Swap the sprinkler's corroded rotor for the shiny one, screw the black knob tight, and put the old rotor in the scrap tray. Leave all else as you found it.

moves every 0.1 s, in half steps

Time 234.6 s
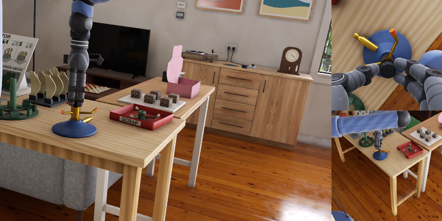C516 R433581539500600499530499405023t500476676i515522679m485522678e520456490

R499498496502472500500t500499500i500499499m500500499
Rt500510496i500492496m500493497
Rt500521490i500484492m500485493
Rt500527487i500479491m500480492
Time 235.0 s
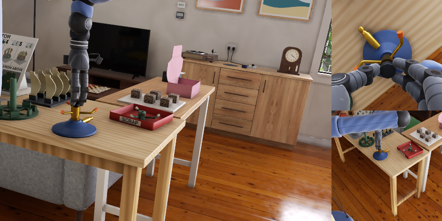C516 R433582539500600500542500409020t500477676i515520678m485520678e520456490

hold
R499496496500510500500t500526488i500478492m500479492
R500496498500544500500
R502496498500578500500
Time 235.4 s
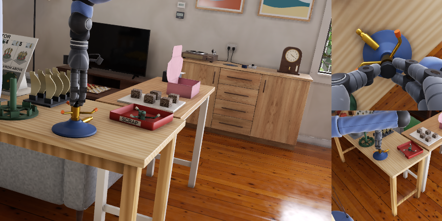C516 R433582539500600500528500404019t500478675i515520678m485519677e520456490

R502496498500592500500
R501496496500594500500
R501496496500594500500
R501496496500594500500
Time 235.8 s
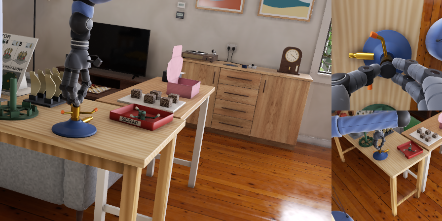C516 R433582539500600499457499410019t500478675i515519678m485519677e520456490

R501496496502594500500
R501496496502594500500e502506498
R501496496500596500500
R501496496500594500500
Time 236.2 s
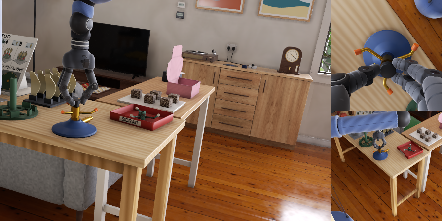C516 R433582538500600500408500461019t500478675i515520678m485519677e520456489

R501496496500588500500
R499496496500562500500
R499496496500538500500
R499496496500528500500
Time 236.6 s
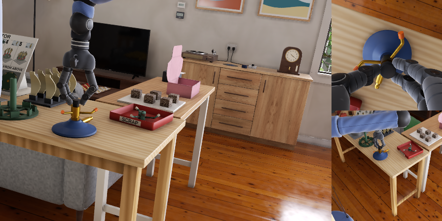C516 R433582538500600500401500510019t500478675i515520678m485519677e521455489

R499496496500526500500
R499496496500526498500
R499496496500526498500
R499496496500526500500
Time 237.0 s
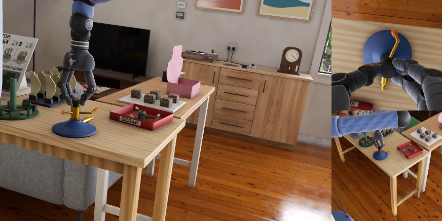C516 R433582538500600500405500530019t500478675i515519678m485519677e520456489

R499496496500528500500
R499496496500528500500
R499496496500528500500
R499496496500528500500
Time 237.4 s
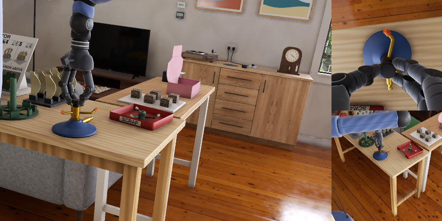C516 R433582538499600500412500547019t500478675i515519678m485520677e520455489

R499496496500526498500e500508502
R499496494500528498500
R499496496500526500500
R499496496500520500500
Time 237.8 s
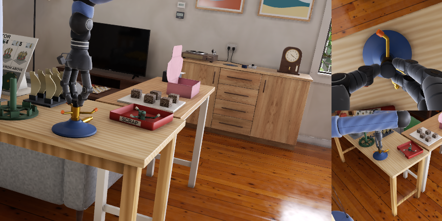C516 R433582538500600500424500565019t500478675i515519678m485520678e521456489

R499496496500514500500
R499496496500510500500
R499496496500510498500
R499496496500510498500
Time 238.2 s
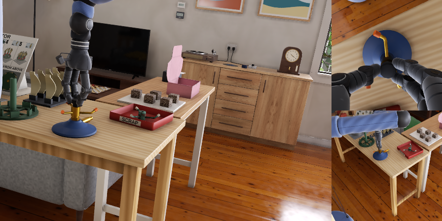C516 R433582538500600500430500572019t500478675i515519678m485520678e520456489

R499496496500510500500
R500496498500500500500
hold
hold
